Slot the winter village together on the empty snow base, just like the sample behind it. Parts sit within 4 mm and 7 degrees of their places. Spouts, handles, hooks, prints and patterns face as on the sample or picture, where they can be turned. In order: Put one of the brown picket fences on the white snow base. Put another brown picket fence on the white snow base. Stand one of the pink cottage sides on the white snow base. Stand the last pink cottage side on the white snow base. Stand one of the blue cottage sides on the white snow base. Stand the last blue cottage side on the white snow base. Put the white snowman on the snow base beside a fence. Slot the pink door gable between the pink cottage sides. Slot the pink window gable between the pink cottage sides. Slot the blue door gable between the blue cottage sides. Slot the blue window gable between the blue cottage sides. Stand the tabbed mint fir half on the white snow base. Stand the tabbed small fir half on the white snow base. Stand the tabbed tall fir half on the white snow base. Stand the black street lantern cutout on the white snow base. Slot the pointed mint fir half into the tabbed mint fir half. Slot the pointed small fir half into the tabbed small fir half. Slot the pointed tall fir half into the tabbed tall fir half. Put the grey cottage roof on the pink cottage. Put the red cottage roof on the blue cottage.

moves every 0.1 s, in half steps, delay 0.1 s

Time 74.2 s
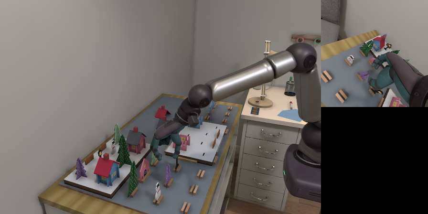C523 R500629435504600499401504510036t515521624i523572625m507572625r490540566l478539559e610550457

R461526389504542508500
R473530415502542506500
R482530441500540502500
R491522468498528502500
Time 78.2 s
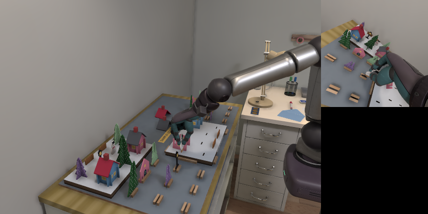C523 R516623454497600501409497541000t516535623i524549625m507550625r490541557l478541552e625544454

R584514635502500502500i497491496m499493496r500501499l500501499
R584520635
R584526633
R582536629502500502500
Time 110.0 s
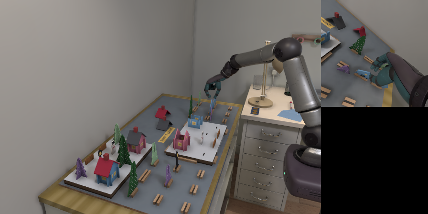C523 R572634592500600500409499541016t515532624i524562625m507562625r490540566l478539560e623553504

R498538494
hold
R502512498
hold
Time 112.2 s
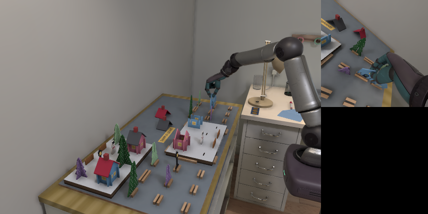C523 R571629590499600500409499541000t515540623i523554625m506554624r490540562l479539556e624551502

R457404409502500502500r500501497l500500498
R447430388
R440454374500500504500
R436476368r500501498l500501498
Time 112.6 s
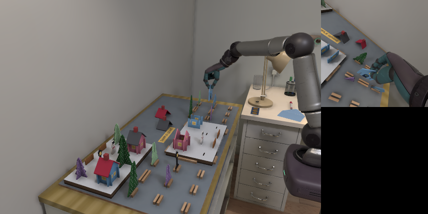C523 R565614578498600501409498541000t515540623i523554625m507554625r490540559l479540553e628546490

R434490364
R436506366502500502500
R438518370502500502500t501514495r499501499l500501499
R446532384502500504500
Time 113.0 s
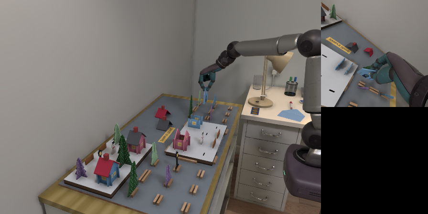C523 R555611558497600501409497541000t515540623i523554625m507554625r490541557l478541551e633542479

R455544405
R472550435
R485550462500500502500
R495536482
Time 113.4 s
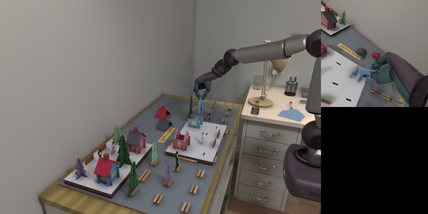C523 R547617542495600502409495541000t515540624i523554625m507554625r490542556l478542551e636541474

hold
hold
hold
hold
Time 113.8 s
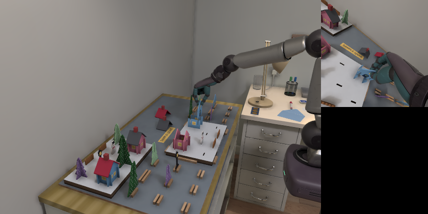C523 R546622540495600502409494541000t515540624i523554625m507554625r490542556l478542551e636541474

hold
hold
R502498502
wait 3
R504504500502498500500
R504510498504498500500
R504514498
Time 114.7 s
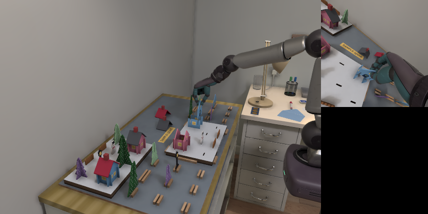C523 R546622540495600502409494541000t515540624i523554625m507554625r490542556l478542551e636541474

R504514498
R502514498
R502516500
R502524500
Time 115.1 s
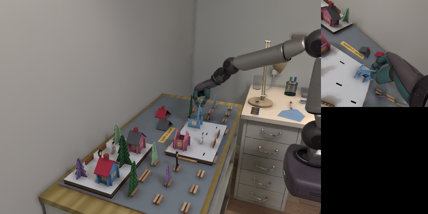C523 R546624540495600504409494540000t515540624i523554625m507554625r490542556l478542551e636541474

R502532500
R502528500
hold
hold
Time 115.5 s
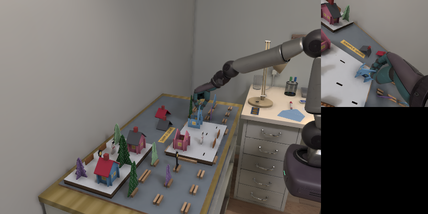C523 R546628540495600504409493540000t515540624i523554625m507554625r490542556l478542551e634541475

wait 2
Ri499493497m499492496r500501499
hold
R504504498502500500500
R504508498504500500500
R502514498
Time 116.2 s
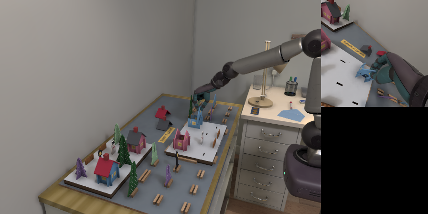C523 R546629540495600504409493540000t515540624i524553625m507554625r490543556l478542551e634542475

R502520498
R502528498
R502536500t502515494i499494498
R502540500
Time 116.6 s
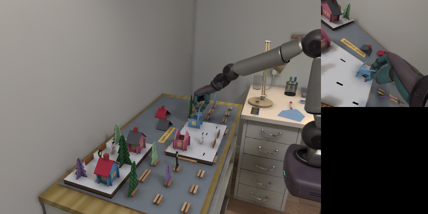C523 R546631540494600506409493540000t515540624i524553625m507553624r490543556l478542551e634542476

R502542500
R504532500
hold
hold
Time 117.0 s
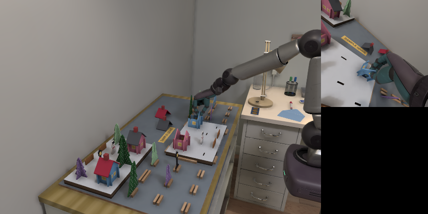C523 R546636540494600506409492540000t515540623i524554625m507553624r490543556l478542551e632542477

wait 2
R502506498t501507498i499497499m499496498
R502502498t500501500i500499500m500499500
Rt500498500i500502500m500502500
R502496500t500496500i500504500m500504500
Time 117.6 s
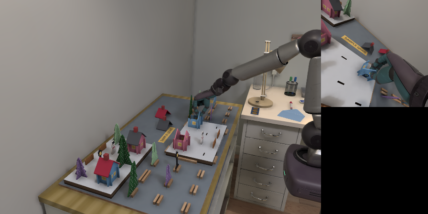C523 R546637540494600506409493540000t515539624i524555625m506554625r490543556l478542551e632542478

R502480500t500489500i500511500m500512500r500499502l500499501
R502462502500498500500t500485500i500514500m500515500r501497503l501498505
R506438510t500489501m500511501r500498506l500499504
R513426524i499505500r500499504l501498504
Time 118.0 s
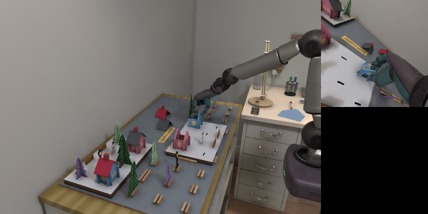C523 R546635540495600505409493540020t515530624i524564625m507565625r490541557l478540552e632542477

R530424559498500498500l501499504
R547436590r500500502l501499504
R560454618m500499500r500500502l500501503e479508531
R566468630498502498500r500500502l500500502
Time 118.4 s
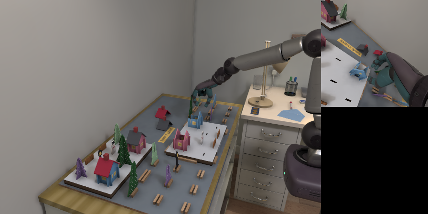C523 R549624547495600505408494540031t515524625i524570625m507570626r490540562l479539558e635542476

R568480636498500498500r500500502l500500501
R570488638498500498500r500500502
R572494640498500498500r500500502
R572498640
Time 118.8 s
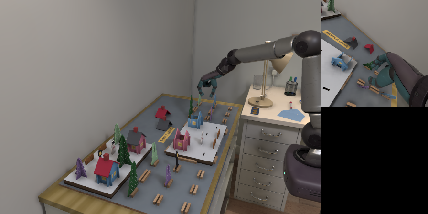C523 R559620567497600504408496540031t515524625i524570625m507569626r490540565l478539560e630544484

R572504640498502498500
R570510638
R570518636498500498500
R566528630498500498500
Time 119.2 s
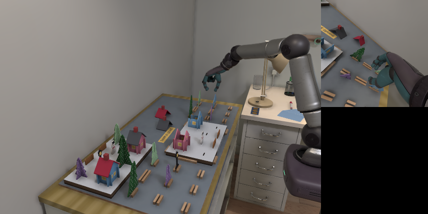C523 R570620589498600502409497541031t515524625i524570625m507569626r490540566l478539560e625549498

R558542616498500498500
R549554596
R534556565498500498500
R521552539
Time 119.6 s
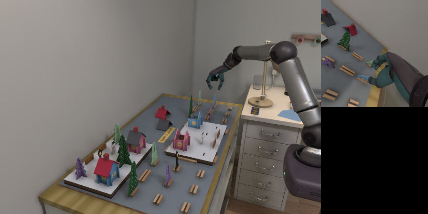C523 R579626608499600501409499541031t515524625i524570625m507569626r490540566l478539560e624558515

R509536516
hold
R504506500500502500500
hold
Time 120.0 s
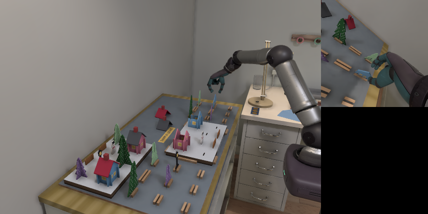C523 R582633613500600500409500540031t515524625i524570625m507569626r490540566l478539560e624563520

hold
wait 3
R500498496
hold
R498498496
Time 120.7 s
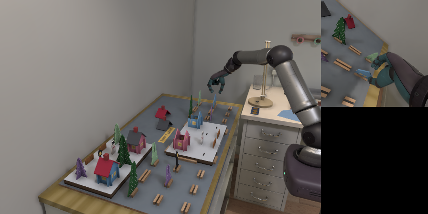C523 R582633613500600500409500541031t515524625i524570625m507569626r490540566l478539560e624563520

hold
R500498496
hold
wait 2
R500516496t500506500i500495500m500494500
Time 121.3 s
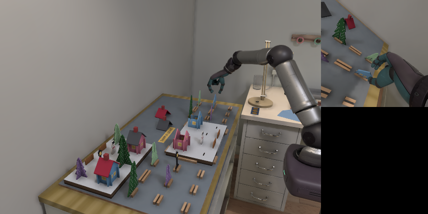C523 R582633613500600500409500541031t515524625i524570625m507569626r490540566l478539560e624562520

R498534494502498502500
R496544494t500506500i500495500m500494500
R498538496t500505500i500495500m500494500
R500524496t500505500i500495500m500494500
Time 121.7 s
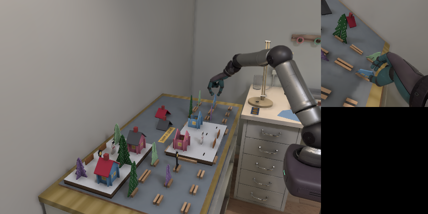C523 R581638612499600501409499541019t515530625i524564625m507563626r490540566l478539560e624563520

Rt500505500i500495500m500494500
Rt500505500i500495500m500494500
R500500498t500505500i500495500m500494500
Rt500505500i500494500m500494500
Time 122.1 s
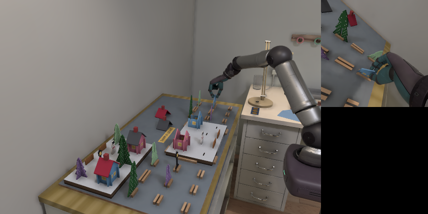C523 R581640612499600501409499540006t515536625i524558626m507555626r490540566l478539560e624563521

Rt500506500i500494500
Rt500503499i500498500m500498499
Rt501509496i499498498m499495496r500500499l501500499
Rt501516494i498495497m499492495r500500497l501500497
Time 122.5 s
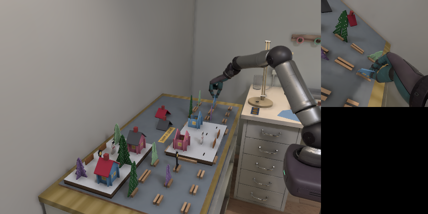C523 R581640612499600501409499540001t515537625i524554626m507553626r490540566l478539560e624563521

R502496498t502519493i498493497m499490495
R502482498r500500497l501500497e492500496
R502464498498502498500t502517493i499493497r500500497l501500497
R498438492
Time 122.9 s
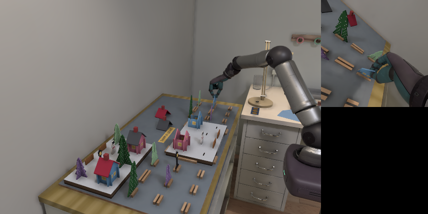C523 R581640612499600501409499540000t515539624i523554625m507553626r490540562l479539556e624563521

R493416482500502500500r500500497l500500498
R475404457r500501497l500500498
R458406429502500502500
R439420404
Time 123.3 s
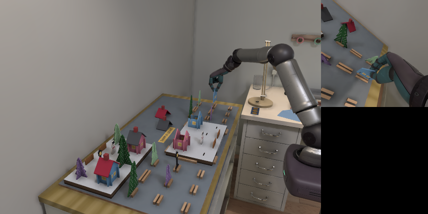C523 R579628609499600500409499541000t516539624i524554625m507553626r490540559l479539553e624561517

R430438386500500502500r499501498l500501499
R422456375500500502500
R420470371
R418482369500500504500m498490495r500501499l500501499
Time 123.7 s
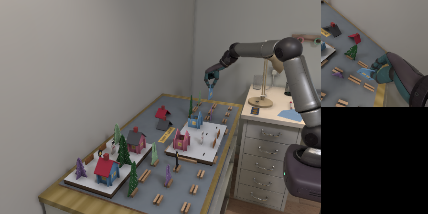C523 R568618592498600501409498541000t516539624i524554625m507553626r490541557l479540552e624552503

R418492367
R418496367502498504500
R418500367
R420502369
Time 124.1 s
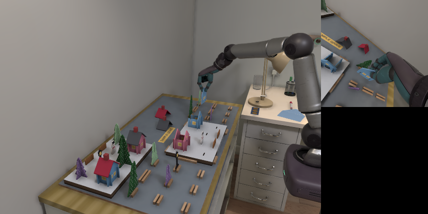C523 R555617572497600501409496541000t516539624i524554625m506552626r490542556l478541551e625547490

R420506371500500502500
R428508382500500502500
R435514396500500504500
R452520422
